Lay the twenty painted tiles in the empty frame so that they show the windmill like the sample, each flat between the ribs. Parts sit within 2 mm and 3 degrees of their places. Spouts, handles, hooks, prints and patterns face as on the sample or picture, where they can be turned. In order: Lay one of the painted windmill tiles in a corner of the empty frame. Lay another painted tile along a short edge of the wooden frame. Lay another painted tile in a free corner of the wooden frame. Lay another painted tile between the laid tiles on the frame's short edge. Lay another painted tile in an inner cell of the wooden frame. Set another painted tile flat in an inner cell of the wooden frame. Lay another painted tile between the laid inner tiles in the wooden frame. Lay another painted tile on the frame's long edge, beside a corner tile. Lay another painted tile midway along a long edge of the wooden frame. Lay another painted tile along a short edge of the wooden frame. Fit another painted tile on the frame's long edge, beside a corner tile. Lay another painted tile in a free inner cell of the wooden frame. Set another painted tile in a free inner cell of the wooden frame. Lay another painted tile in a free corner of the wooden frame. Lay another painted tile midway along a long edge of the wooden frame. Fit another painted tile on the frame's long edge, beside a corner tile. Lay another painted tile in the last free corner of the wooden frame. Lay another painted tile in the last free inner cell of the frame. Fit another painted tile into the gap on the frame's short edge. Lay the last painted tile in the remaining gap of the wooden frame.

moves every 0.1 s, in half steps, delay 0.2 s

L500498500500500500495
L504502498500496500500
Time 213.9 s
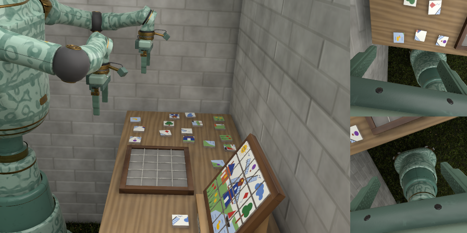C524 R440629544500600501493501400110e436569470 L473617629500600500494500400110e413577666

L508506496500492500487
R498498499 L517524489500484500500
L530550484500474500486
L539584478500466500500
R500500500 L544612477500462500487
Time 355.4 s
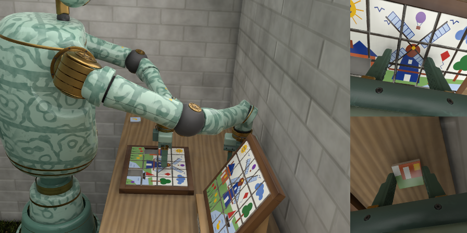C524 R562675526500600501599500483047e512606475 L498675536500600500497500400060e466600596

R440486525500530500500 L469488578500566500500
R435490526500532500500 L468490584500570500500
R432492527501532503500 L469492585500570500500
R432494527501534503500 L469494585502572501500
R433494528499534502500 L468496587502572501500
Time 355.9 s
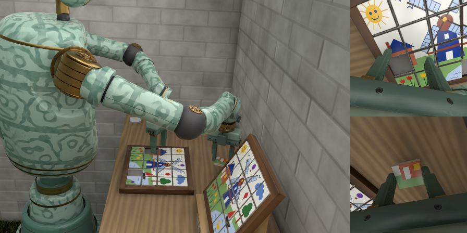C524 R546671533501600500590500457047e513606468 L491672557501600500440500420060e458598619

R433496528499534502500 L468498587502572501500
R433496528500532500500 L468498587500572500500
R435498526500534500500 L467498586500574500500
R435498526500534500500 L468498584500572500500
R433498528502534501500 L468500584502572501500
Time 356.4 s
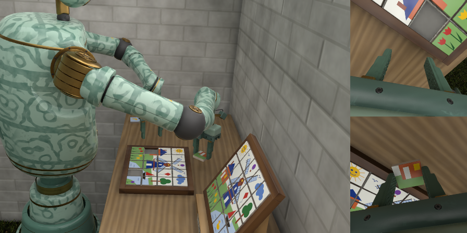C524 R528670540501600500573499431047e513606470 L482671580501600500404501474060e443598637

R435498529502532501500 L468500587502572501500
R436498527499532502500 L468502587500574500500
R436500527499534502500 L469502585500574500500
R433500528500534500500 L469502585500572500500
R433502528500534500500 L469502585500572500500
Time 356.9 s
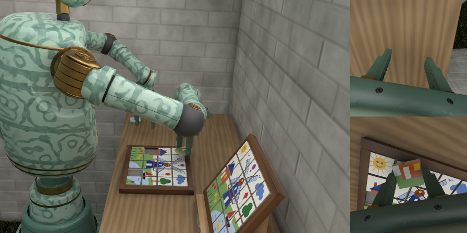C524 R513670547500600500552500414047e512606474 L475671600500600500405500532060e428596648

R435504526500534500500 L467504586501574498500
R435506526500532500500 L468506584501574498500
R435508526500532500500 L469508585500572500500
R437508525502532501500 L472508582500568500500
R447508522502528501500 L474510572500562500500
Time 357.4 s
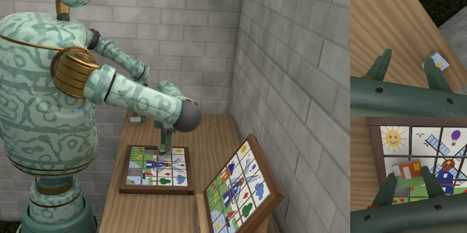C524 R494672555501600500521500402047e511607485 L466673625500600500450500587060e406594657

R456510519500522500500 L478510558501552498500
R471506512500514500500 L486506539501534498500
R484504506500508500500 L493504522500518500500
L496500509500508500500
R497500501 L499500502
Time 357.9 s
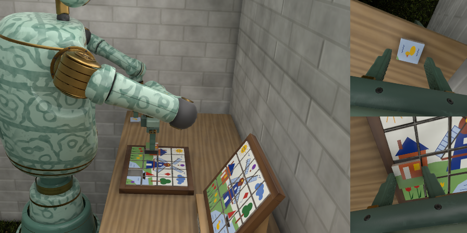C524 R485673559500600500504500400047e509608491 L461675638500600500486500599060e398592658

hold
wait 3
R501498498
L499498497
R501500498
hold
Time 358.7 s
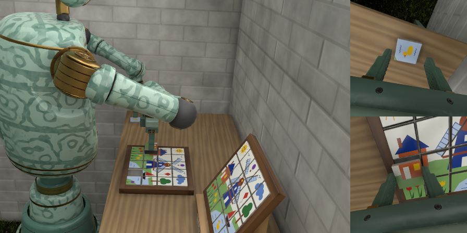C524 R484674559500600500503500400047e508609491 L461675639500600500488500599060e397592658

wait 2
R499504497500502500500 L501508498
R499510497502502501500 L501516498
R499514497 L501522498
R501514498 L499524497
R498512499 L498522499
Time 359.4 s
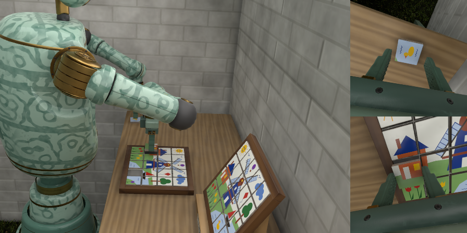C524 R484675559500600500502500400047e508609490 L461677638500600500488500599060e398593658

R499510502 L500516500
L500510500
L498506499
hold
R498500499500500500513 L500500500500500500484
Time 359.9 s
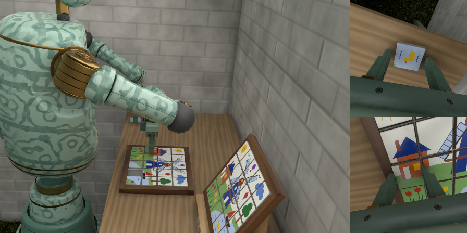C524 R484678559500600501502501400047e507611490 L461682638500600500488500599060e399596657

hold
hold
hold
R500498500 L500496500500500500495
R500494500 L500484500
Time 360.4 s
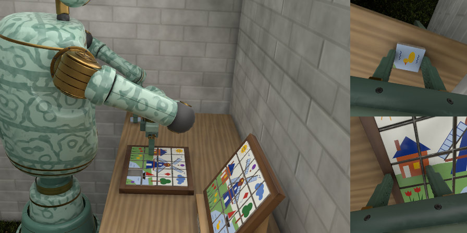C524 R484678559500600501502501400060e507611490 L461682638500600500488500599047e399596657

R500488500 L499472497500498500500
R502484497 L499462490502496501500
R506482494 L502460479502494501500
R515478488 L504466457500486500500
R523474484 L506474434500476500500e524494499
